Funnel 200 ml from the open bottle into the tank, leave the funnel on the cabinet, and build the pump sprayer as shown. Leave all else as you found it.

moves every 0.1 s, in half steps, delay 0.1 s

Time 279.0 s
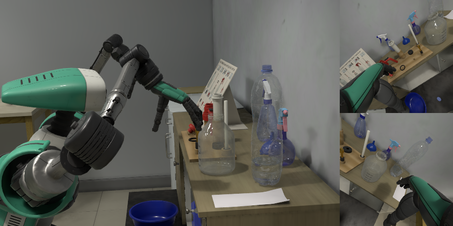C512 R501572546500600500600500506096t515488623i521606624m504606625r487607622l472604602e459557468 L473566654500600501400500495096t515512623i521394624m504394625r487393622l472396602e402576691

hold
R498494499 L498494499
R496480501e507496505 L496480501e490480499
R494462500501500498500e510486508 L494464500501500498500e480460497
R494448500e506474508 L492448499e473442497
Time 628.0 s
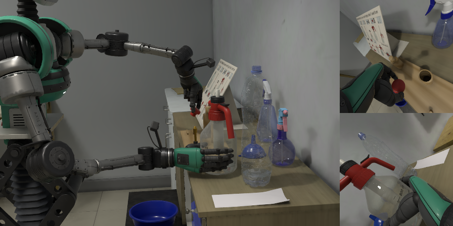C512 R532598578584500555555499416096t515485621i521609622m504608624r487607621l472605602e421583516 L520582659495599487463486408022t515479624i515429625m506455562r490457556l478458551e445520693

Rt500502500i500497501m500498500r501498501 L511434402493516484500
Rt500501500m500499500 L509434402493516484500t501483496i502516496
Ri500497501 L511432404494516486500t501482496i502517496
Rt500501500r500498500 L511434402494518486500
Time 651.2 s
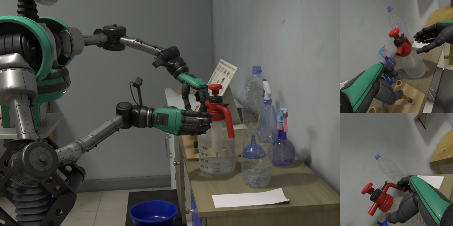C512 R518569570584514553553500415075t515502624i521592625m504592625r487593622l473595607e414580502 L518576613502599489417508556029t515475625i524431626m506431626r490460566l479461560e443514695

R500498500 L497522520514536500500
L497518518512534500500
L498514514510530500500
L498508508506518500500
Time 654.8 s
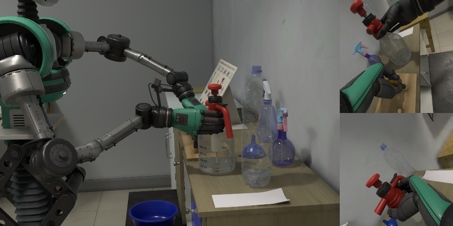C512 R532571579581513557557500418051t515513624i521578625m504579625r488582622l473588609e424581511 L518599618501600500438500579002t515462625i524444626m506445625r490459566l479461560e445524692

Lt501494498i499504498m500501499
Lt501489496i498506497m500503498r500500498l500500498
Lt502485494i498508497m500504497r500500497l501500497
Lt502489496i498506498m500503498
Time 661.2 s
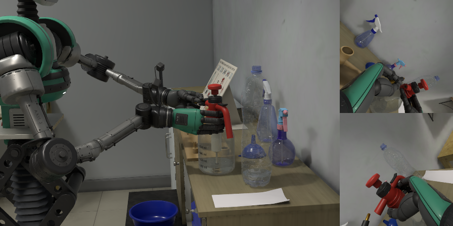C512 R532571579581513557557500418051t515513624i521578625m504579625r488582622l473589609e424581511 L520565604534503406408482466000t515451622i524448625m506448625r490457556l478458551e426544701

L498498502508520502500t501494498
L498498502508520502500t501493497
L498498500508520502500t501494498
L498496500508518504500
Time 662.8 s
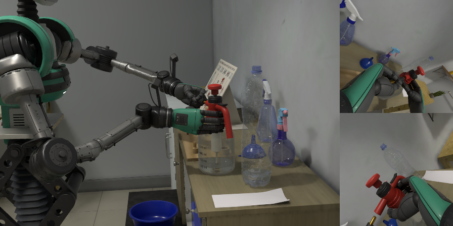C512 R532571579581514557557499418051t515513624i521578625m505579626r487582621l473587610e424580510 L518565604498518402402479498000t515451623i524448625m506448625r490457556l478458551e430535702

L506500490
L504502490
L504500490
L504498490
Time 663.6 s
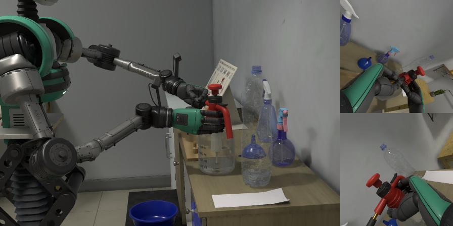C512 R532571579581514557557499418051t515513624i520578625m505579626r487582621l473587610e424580510 L519565601497519402402478499000t515451622i524449625m506448625r490457556l478458551e433533700

Ri500493499 Lt503484492i497511495m500509495
Rl499500500 Lt502486494i497509496
Lt501494498i498505498m500505498r500499500
Lt501495498i498504498m500504498
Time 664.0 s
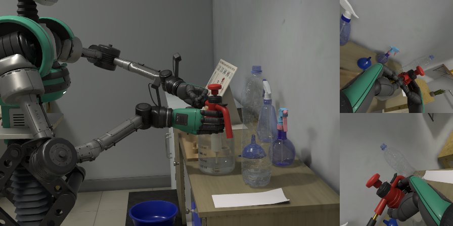C512 R532571579581513557557499418051t515513624i521578625m505579625r487582621l472589609e424580511 L519565601497519402402479499000t515450622i524450625m506448624r490457556l478458551e433534700

Rt500518497i500492499m500495499r500497500 Lt502491496i497506497m500506497
R498500502 L502500496t502488494i497508496m500508496
R498500504 L502500492t502486493i497510496m499509495
R498502506r500497500 L504498490t503483491i497510495m499511494
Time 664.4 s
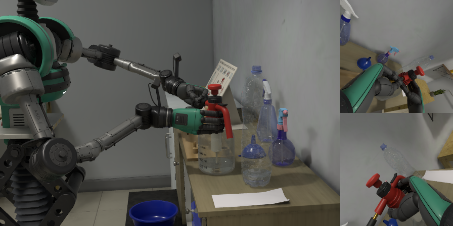C512 R532571579581513557557500418051t515513624i521579625m505580625r487582621l473589609e424581511 L520565601497519402402479499000t515450622i524450625m506448625r490457556l478458551e433534700

Ri500491499 L504498490t503481490i496511495
R498500506 Lm500511494
L500500494
Rt501517498i500489499m500493499l499498501
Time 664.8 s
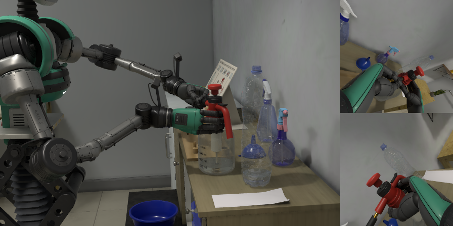C512 R531571580582514556557499418050t515514624i521579625m505580625r487583621l473590609e424581511 L520565600497519402402478499000t514449622i523451624m505449624r490457556l478458551e434533699

hold
hold
R496500508 L502498492
R496500510 L502498490
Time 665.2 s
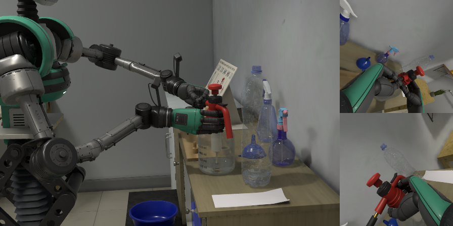C512 R532571580582514556557499418050t515515624i521579626m504580625r487583621l473589609e424581511 L520565599497519402402478499000t514449622i523451624m506448624r490457556l478458551e434533699

R496502512 L502498488
R496502514 L502496486
R493500516 L503496484
R493500516 L503496484
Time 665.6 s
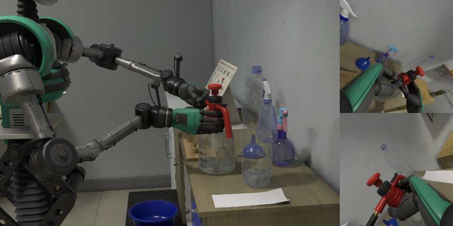C512 R531571580582514556556499417050t516516624i521581626m504581626r487584621l473590609e424581511 L521565599497519402402478499000t514450622i522451624m506449624r490457556l478458551e435533699

Rt499516497i500486498m500490498r500496500 L502498486
Rt499516497l499497501
Rt500518496i500486498m500491498r500497500l500499500
hold
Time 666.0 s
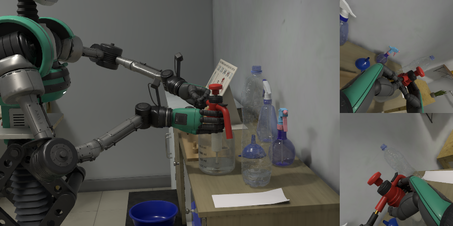C512 R531571580582514555556499417050t516517624i521582626m504583626r487585621l473590609e424581512 L521565598497520402402479498000t514450622i522452624m506449624r490457556l478458551e436532699

hold
Rt500518496i500484498m500489498l498499501
R493502516i500483498
R493502518m500488498 L500498486
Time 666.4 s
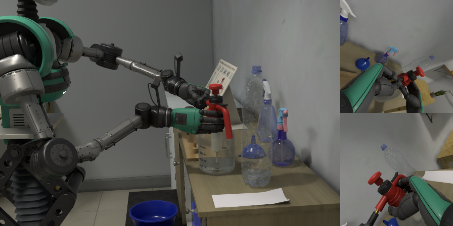C512 R531571580582514555556499417050t516519624i521583625m504584625r488586621l474591609e424581512 L521564598497520402402479498000t514450622i522452624m506449624r490457556l478458551e436532699

R491502522r500496500l498497501 L503498482
R491500524t500519496r500497500l499497501 L505496480
R491502526 L505496478
R491502526t500518496
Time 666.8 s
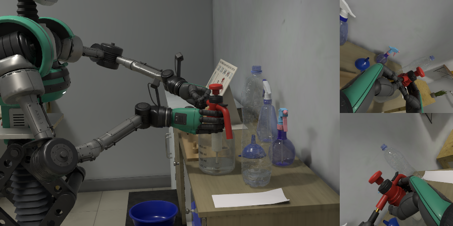C512 R531571580583514555555499417050t517521624i521585625m504586625r488588621l473593608e424581512 L522564598498520402402479498000t514450622i522453624m505450624r490457556l478458551e436532698

Ri500479498r500496500
Rt500518495r500496500
Rt500519495i500477498
Rm500484498
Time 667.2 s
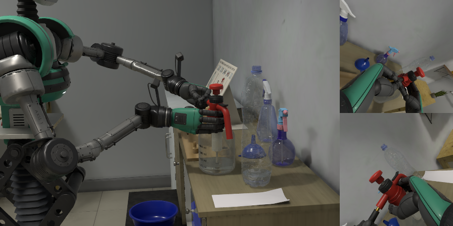C512 R531571580583514555555498417049t517522624i521587625m504587625r488589621l474594608e424581513 L522564598498520402402479498000t514450622i522453624m505450624r490457556l478458551e437532698

Rt500519495
hold
R491502522 L501498482500504500500
R491502518 L501496484502508500500
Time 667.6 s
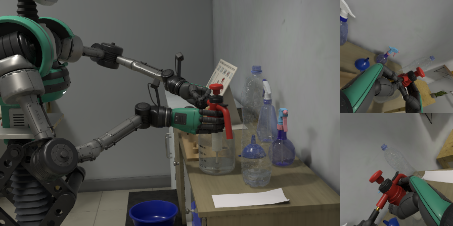C512 R531571581583514555555498417049t517523624i521587625m504587625r488589621l474594608e424581513 L522564598498520402402479498000t514450622i522453624m505450624r490457556l478458551e437532698

R493502516 L500496486504510502500
L500496488504508502500
R493502516 L500496490
hold
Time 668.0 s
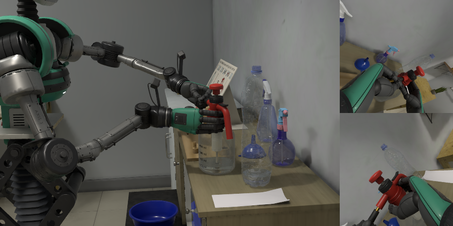C512 R531571580582514555556499417049t517522624i521587625m504587625r488589621l474593608e424581512 L522564598494523403403477501000t514450622i522453624m505450624r490457556l478458551e438530698

hold
R493502520t500518495i500478498m500485498 L501498484500502500500
R491502522502494502500 L503498482
R491502526t500517496i500479498 L503498480
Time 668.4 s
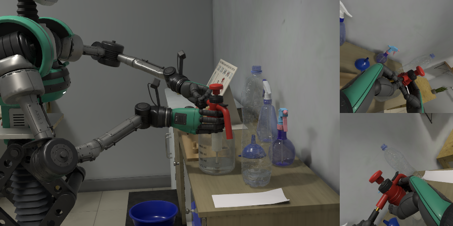C512 R531571580582514555556499417049t517522624i521587625m504587626r488589621l474593608e424581512 L522564598494523403403477501000t514450622i522453624m505450624r490457556l478458551e438530698

R489502530504492500500 L503496478
R489502534504490500500 L503498474
R487502536 L501498472
Ri500476498r500496501l499499500
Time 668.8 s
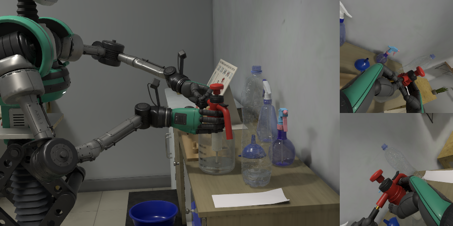C512 R531571581582514556556498418049t518525624i521589625m504589625r488590621l473594607e424581512 L523564597494523403403477500000t514451622i522454623m505451624r490457556l478458551e438529697

Rt499516495i500474498l499499500
Rt499517495i500472498m501481498l499500500
Rt499518494m501480498r499496500l499491503
Rt500520493i500470497m501479497
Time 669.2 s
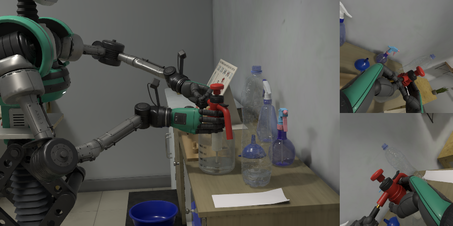C512 R531571581582514556556498417049t518527623i521591625m504591626r488592622l474597606e424581512 L523564597494523403403477500000t514451622i522454623m505451624r490457556l478458551e439529697

Rt500521493i500469497m500478497l499501500
R489502532r500495500l499491503
L501498476500506500500
Rt500519493l499497501 L501498476502504500500
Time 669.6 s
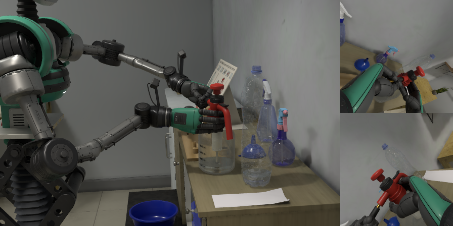C512 R531571581582514556556498417049t518527623i521591625m504591626r488592621l474596606e424581513 L523564597494523403403477500000t514451622i522454623m505451624r490457556l478458551e439529697

R489502534t499518494i500470498m501479498l498496502 L499498474504504502500
L499498474504504502500
R489502534t499516495i500471498l498496502
Rt499515495l498498501 L501498476502504502500
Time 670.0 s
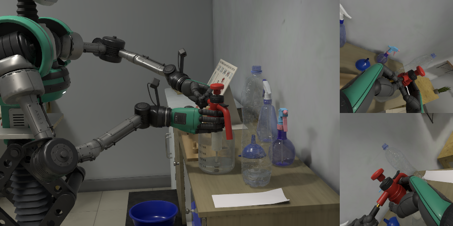C512 R531571581582514556556498417049t519528623i521592625m504591626r488592621l474596607e424581513 L523563597494526404403476500000t514451622i522454623m505451624r490457556l478458551e440526697

hold
Rt499516495
Rt499517494i500469497m500478497l498498501
Rt499518493
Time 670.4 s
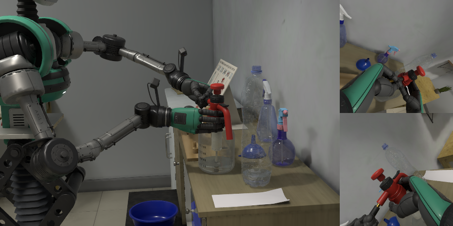C512 R531571582582514556556498417049t519528623i521592625m504591626r488593621l474597606e424581513 L523563597494527404403475499000t514451622i522454623m505451624r490457556l478458551e440524697

hold
hold
Rt499519494i500468497 L501500478
R489504530 L499500482
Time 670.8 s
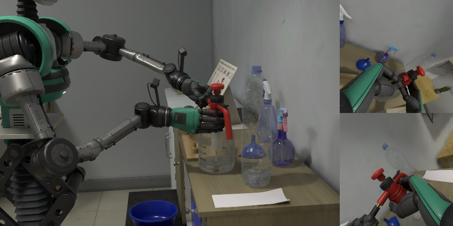C512 R531571582582514556556498417049t519528623i521592625m504592626r488593621l474597606e424581513 L523563597494527404403475499000t514451622i522454623m505451624r490457556l478458551e440524697

R489504528504492502500 L499500484
R491506526504494502500 L498500486
R491506522t499517494i500469497l498498501 L500502488
R493506520 L500502490500502500500
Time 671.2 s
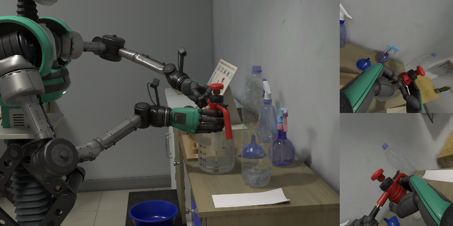C512 R531571582582514556556498417049t518528623i521591625m504591626r489593621l474597606e424581513 L522563598494527404403475500000t514451622i522454623m505451624r490457556l478458551e440524697

R493508518t499516495i500471498m500479498 L500502492
R495508516504496502500t499516495i500473498m500480498 L500502494
R496508514t499515495m500481498 L500502494
R496508512t499515496i499475498m500482498 L500502496
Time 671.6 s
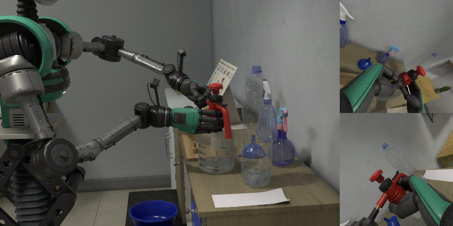C512 R531572582582514556556499417049t518525624i522589625m504589626r489591621l474596606e424581513 L522564599494527404403475499000t514451622i522453623m505450624r490456556l478458551e439525698

R496508510i499477498m500483498 L500502496
R496508508502498502500m500485498 L500502498500500500500
Rt500516496i499480499m500486498
Rt500516496i499482499m500487498
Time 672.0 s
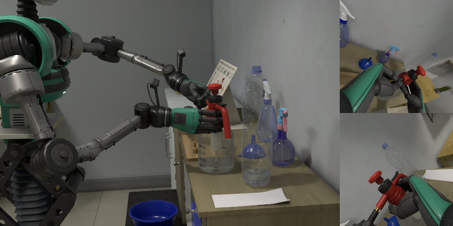C512 R531572582582513556556499417049t517522624i521586625m504586626r489589621l473596607e424581513 L521564600494527404403475499000t514450622i522453624m505450624r490456556l478458551e438525698

Rt500515496i499483499m500488498r499498500l500499500
hold
Rt500516496
Rt500518495i499482498l499498501
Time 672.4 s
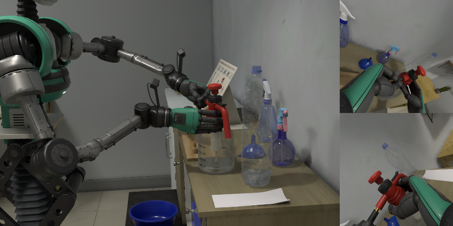C512 R531572582582514556556499417050t517521624i521586625m505586626r489589621l474594607e424581513 L521564600494527404403475499000t514450622i522453624m505450624r490456556l478458551e438525699

hold
R496508510
Rl499500500 L500500492
R496508512 L498498490
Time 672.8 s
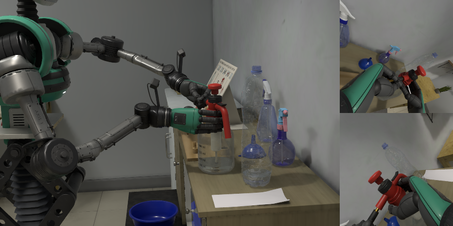C512 R531572582582514556556498417049t517521624i521585625m505586626r489589621l474594607e424581513 L521564600494527404403475499000t514450622i522453624m505450624r490456556l478458551e438525699

hold
hold
hold
hold
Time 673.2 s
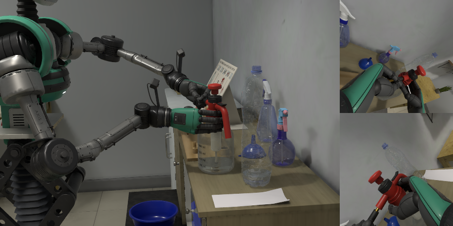C512 R531572582582514555556498417049t517522624i521586625m505586626r489589621l474595607e424581514 L521564600494527404403475499000t514450622i522453624m505450624r490457556l478458551e438525699

R496508514 L500498490
R493508518504496502500 L500498488
R493508520 L500498486
R493508522t500516496i499479498m500485498r499496500l498498501
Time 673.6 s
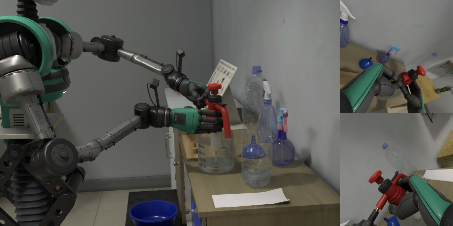C512 R530572582582513556556498417049t517522624i521586625m505587626r489590621l474595607e424582514 L521564600494527404403475499000t514450622i522453624m505450624r490457556l478458551e438524699

R491508524502494502500t500517496 L501498484
R491508526t500517496i499478498l498498501 L503498484
R491508528t500518496 L503498482
R489508530i499477498 L501496480
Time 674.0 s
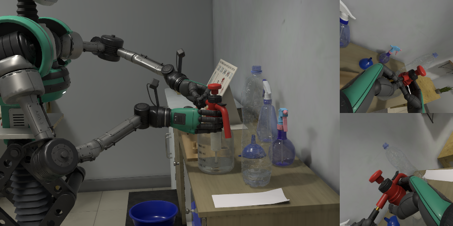C512 R530572583582514556556498417049t517524623i521587625m505588626r488590621l474596607e424582514 L521564600495528404403475498000t514450622i522453624m505450624r490457556l478458551e438524699

L501496480
hold
R491508528
hold
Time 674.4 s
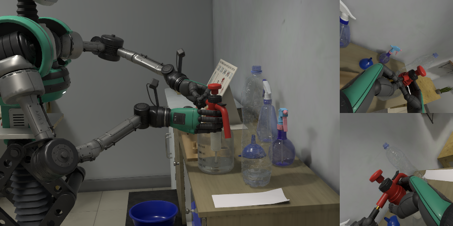C512 R530572583582514555556497417049t518525624i521589625m505589626r488591621l474597606e424582514 L521564600495528404403475498000t514450622i522453623m505450624r490457556l478458551e438524699

hold
R491508530506492502500t500517495i499475498m500482498r499495501l499498501
R489508532 L501498478
R489508534r499495501 L501498476
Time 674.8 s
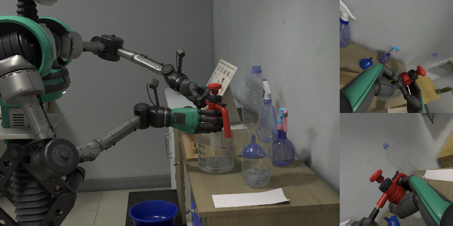C512 R530572583582513556556497417049t518525624i521589625m505589626r488591621l474597606e424582514 L521564600495528404403475498000t514450622i522453623m505450624r490457556l478458551e438524699

R489508536504492504500t500519494i499473497r499495500l498498501
R489508538t500519494i499472497m500480497r499495500 L503498474
R487508538506490502500t500520494i499471497
R487508538506490502500t500520493i499469497l499498501 L503498472
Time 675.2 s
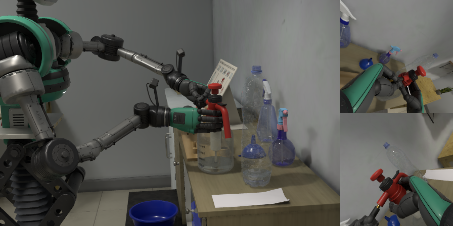C512 R530572584582514556557497418049t518528623i521591625m504591626r488593621l474598605e424582515 L522564600495528404403475498000t514451622i522454623m505451624r490457556l478458551e438524699

R487508540t500520493m500478497
hold
Rr499494501l499498501 L501500472
Rt500518494
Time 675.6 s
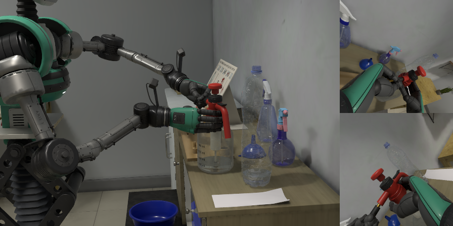C512 R530572585582514556557497418048t518529623i521593625m504592626r488594621l474599605e424582515 L522564600496528404403475497000t514451622i522454623m505451623r490457556l478458551e438524699

hold
hold
R487510538
R487510540506488502500 L501500470
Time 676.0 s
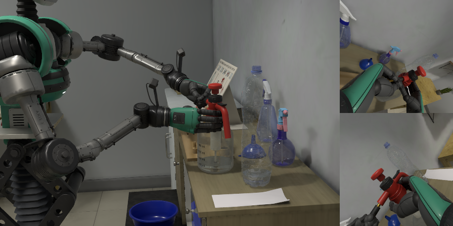C512 R530572585582514556557497418048t518529623i521593625m504592626r488595621l474600605e424582515 L522564600496528404403476497000t514451622i522454623m505451623r490457556l478458551e438524699

R487512542e504502506
R487512544 L501498468
R484514546r499494501l498498501
R502500500500500500500 L502500500500500500500
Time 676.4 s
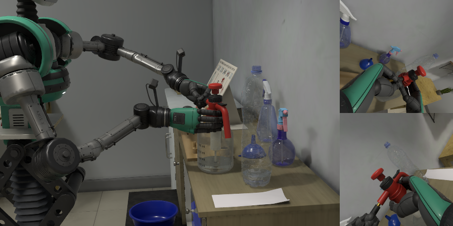C512 R530572585581513556557497418048t519530623i521594624m504593625r488595621l474600604e425582514 L522564600496528404403475497000t514451622i522455623m505451623r490457556l478458551e438523699

R502500500t499516494r499494501
Rt499520493i500470497l499497501
R496502510t500527491i500477498m500486499r500496500l500497501
Rt500526491i500478498m500486498l500497501
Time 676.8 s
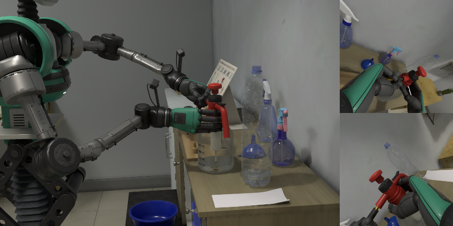C512 R531572584582514555556496417048t518523624i521586625m504586626r487590622l473595607e425582514 L522564601497528404403475496000t514450622i522453624m505450624r490457556l478458551e438523699

Rt499518495i500481499m500488499r500498500l499497501
R496504514t499514496i500483499m500489499r500498500 L502500490t503487494i499506498m500507496r500499498l500499499
R495504518502494500500t499511497i500484499l498498501 L502500488t501495497i501501500m500502499l500499498
R493506522t498510497i500485499 Lt500504500i502497501m500498501
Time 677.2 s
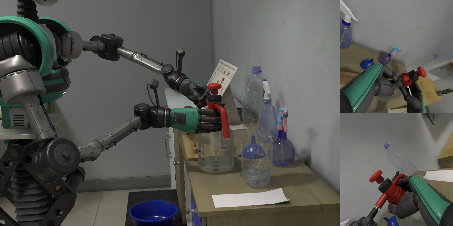C512 R530572584582514555556496417049t518523624i521587625m504586626r488590622l474593608e425582514 L522564601497528404403475496000t514450622i522453624m505450624r490456555l478458551e438523699

R493506524502494502500t498512497 L501498484t499504500i502496502m499497502r500501501l501501501
R491508524i500480499m500486498l499498501 L501498482r500502503l501502503
R491508526504492502500t499517496i499477498m500484498r500497500 Lt499503500i502495502r500502505l501502504
R493510528t499519495i499476498 L501496482t499502500m500496502l501501504
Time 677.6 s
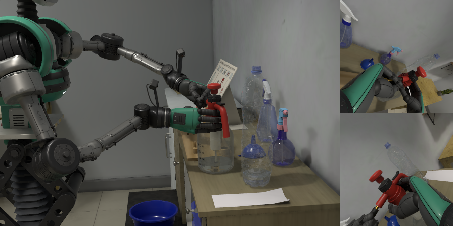C512 R530572585582514555556495418049t518523624i521587625m504587626r488590622l474595607e425582515 L522565600497528404403475496000t514453621i524453625m504450624r490458556l478459551e438523699

R493510526502492502500l498498501 L503494482t499503500i502495501r500501503
R495512516t499520495i499482498m500489498r500498500 Ll500501502
R498512514502494502500t498517496i499484499 L502498494t500501500
R498512512t498516496m500490498
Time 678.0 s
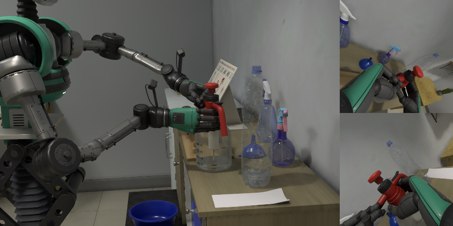C512 R529572588581513558559495419049t519521624i521584625m504584626r488588622l474593608e425582516 L522565599496528404403475496000t512455621i524453624m504446626r490459560l479460555e439522698

Rt498515497i499485499r499499500 L502496492
Lm501501500
Ri499484499
Li502495502
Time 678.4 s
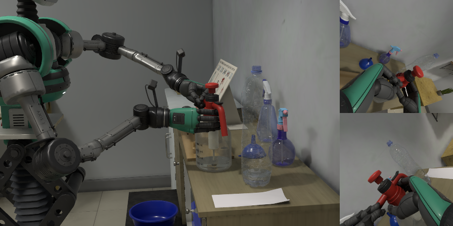C512 R529572588580513558559495420049t518521624i521585625m505585626r488589622l474594607e425582515 L522565599496528404403475496000t512455621i524454624m504446626r490459560l478460555e439522698

Rt498517496
Rt498518495i499483498
Lm501502499
Rt498519495i499481498m499488499r500498500 L502496494t501500501
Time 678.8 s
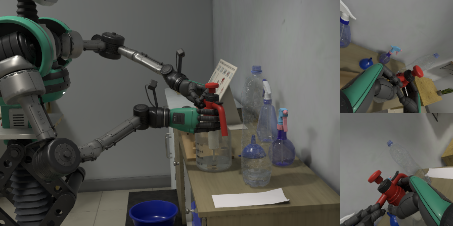C512 R529572588580513558559495420049t519521624i521585625m505585626r488589622l474594607e425582515 L522565599497528404403475496000t512455621i524454624m504445626r490459560l478460555e439522698

R498512506l499499501 L502496498
R498510504502498502500i499482498 L502496500
R500510502t498517496 L502496502m501503499
Rt498515497i500484499m500490499l498499501 L502496504
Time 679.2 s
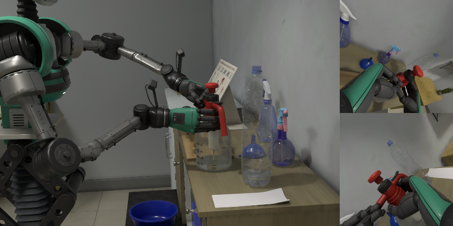C512 R529572588580513558559495420049t519521624i521584625m504584626r488588622l474593608e425582515 L521565599496528404403475497000t512454622i524453625m504445626r490459560l478460555e439522698

R500510498t497514497i500486499m500491499 L500496506m501504498
R500510498502500502500t497513497i500487499m500492499 L500496508t501501500i501496501
R500508496t497513497i499488499l499497501 L502496512m501505498
Rt497513497i499489499m500494499 L502498514t502494498i499501499m500509496r500500501
